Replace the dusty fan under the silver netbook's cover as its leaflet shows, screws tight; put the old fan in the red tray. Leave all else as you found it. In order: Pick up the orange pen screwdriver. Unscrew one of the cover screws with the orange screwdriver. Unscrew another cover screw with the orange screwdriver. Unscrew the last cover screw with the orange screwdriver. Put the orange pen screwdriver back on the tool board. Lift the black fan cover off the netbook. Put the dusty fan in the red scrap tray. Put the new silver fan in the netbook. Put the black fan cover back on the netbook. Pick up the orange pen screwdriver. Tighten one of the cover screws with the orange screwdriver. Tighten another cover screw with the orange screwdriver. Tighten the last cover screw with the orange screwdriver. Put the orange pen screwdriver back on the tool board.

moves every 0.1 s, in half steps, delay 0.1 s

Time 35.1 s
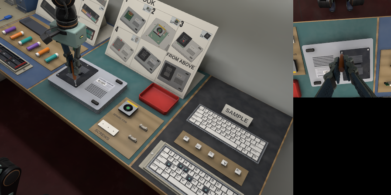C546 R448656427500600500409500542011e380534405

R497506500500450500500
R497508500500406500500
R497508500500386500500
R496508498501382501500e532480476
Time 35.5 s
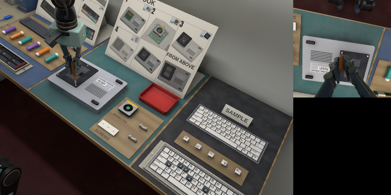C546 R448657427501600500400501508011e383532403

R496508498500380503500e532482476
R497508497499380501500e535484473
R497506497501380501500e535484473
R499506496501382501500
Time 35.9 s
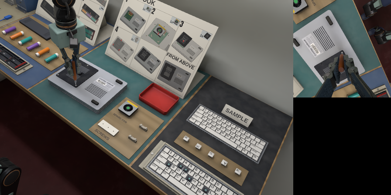C546 R447657427500600500424500435011e389528397

R499506496500382503500
R500506497499380501500
R500508497499380501500
R500508497501382501500
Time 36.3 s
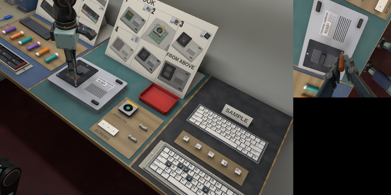C546 R447657426500600500503500400011e396525391

R502506496501382501500
R502506496500380503500
R503506497499380501500
R503506497499382501500
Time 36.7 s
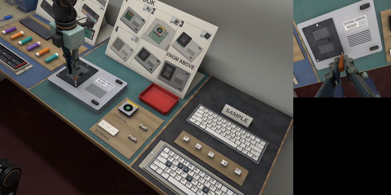C546 R447657426500600500586500449011e403523385

R503506497500380500500
R504506499500380500500
R503506500500380500500
R504506502499382501500
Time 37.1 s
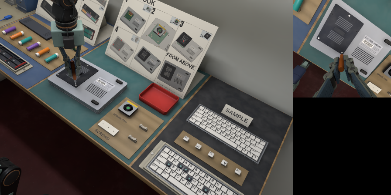C546 R448657425501600499594500535011e409522381

R503506503501380501500e525504488
R501506501501382501500
R501506501500380500500
R501506501500380500500
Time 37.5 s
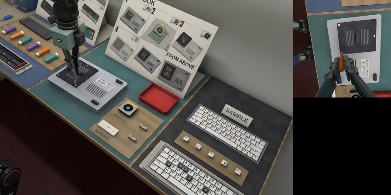C546 R448657426500600500542500591011e414523377

R500506503501382501500
R500504503501390501500
R499496501500430500500
R500486500500482500500
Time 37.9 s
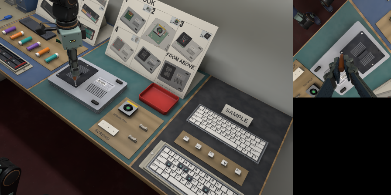C546 R448657427501600500448501586011e419523373

R501486499500544500500
R503494497500594500500
R500502497500614500500
R499500499499616499500
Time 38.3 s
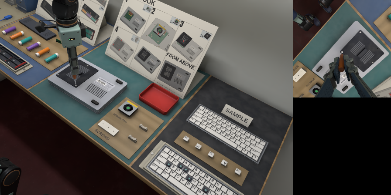C546 R448655426501600500471500596011e417522373

R499500499499616499500
R499500499499616499500
R499500496500616500500
R497500497500618500500
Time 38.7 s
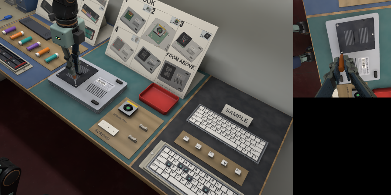C546 R448655426501600499556500583011e412522377

R497500497499616499500e469500523
R497502500499618499500
R496502501499616499500
R497500500499616499500
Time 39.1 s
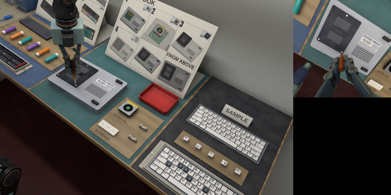C546 R448655425500600499600500508011e406522381

R497500500500616500500
R499500501501618499500
R499500501499618499500
R497500503499616499500
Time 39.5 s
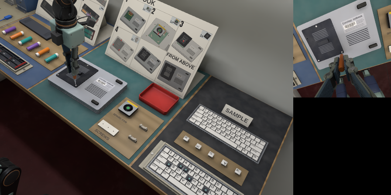C546 R447655426500600500568500427011e401522385

R498502504499618499500
R500502503500618500500
R501500504501618499500e468512527
R501500501500618497500
